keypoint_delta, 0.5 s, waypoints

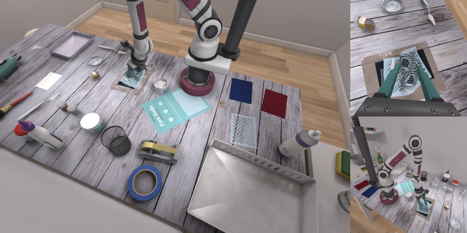R -203 567 612, -38 86 34, 67 0 75, 49. Camera 584, 2 85 52, 100 -2 0

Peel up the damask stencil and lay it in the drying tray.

R500451501503500502497501495
